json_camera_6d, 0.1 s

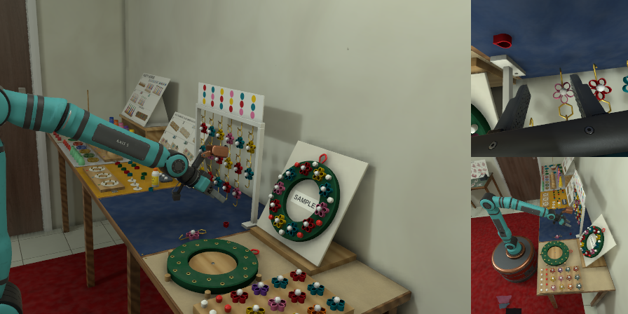R -67 144 1390, 63 55 55, -56 -16 81, 56. Base. Camera 601, 6 -96 -26
{"arm": {"position": [-0.067, 0.144, 1.390], "rotation": [-0.535, 0.819, -0.208, -0.565, -0.164, 0.809], "gripper": 0.056}, "base": [0.000, 0.000, 0.000]}

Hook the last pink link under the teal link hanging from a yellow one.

{"arm": {"position": [-0.087, 0.150, 1.358], "rotation": [-0.632, 0.703, -0.327, -0.573, -0.139, 0.807], "gripper": 0.056}, "base": [0.000, 0.000, 0.000]}
